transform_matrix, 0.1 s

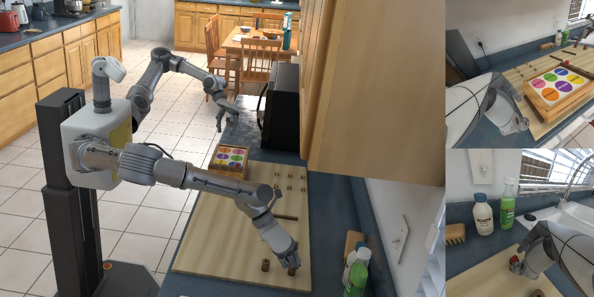R 799 -386 68, 35 24 -91, 58 -82 0, 12, tips 15 30 134, 16 71 135, 7 46 80, -11 43 71. L 481 327 139, -7 -41 -91, -99 17 0, 24, tips 14 -23 134, 16 -79 136, 7 -47 80, -11 -43 72. Base. Camera 706 -1369 907, -12 89 -45, 98 16 6
right matrix: 0.739 0.579 0.346 0.799 0.526 -0.816 0.241 -0.386 0.421 0.004 -0.907 0.068; gripper: 0.012; thumb: 0.015 0.030 0.134; index: 0.016 0.071 0.135; middle: 0.007 0.046 0.080; ring: -0.011 0.043 0.071
left matrix: -0.152 -0.986 -0.068 0.481 -0.899 0.166 -0.405 0.327 0.411 -0.001 -0.912 0.139; gripper: 0.024; thumb: 0.014 -0.023 0.134; index: 0.016 -0.079 0.136; middle: 0.007 -0.047 0.080; ring: -0.011 -0.043 0.072
base: 0.000 0.000 0.000

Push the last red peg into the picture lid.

right matrix: 0.738 0.578 0.349 0.800 0.526 -0.816 0.239 -0.383 0.423 0.007 -0.906 0.059; thumb: 0.015 0.029 0.134; middle: 0.007 0.047 0.079; ring: -0.011 0.044 0.070
left matrix: -0.152 -0.986 -0.068 0.480 -0.899 0.166 -0.405 0.326 0.411 0.000 -0.912 0.139; index: 0.016 -0.079 0.135; middle: 0.006 -0.047 0.080
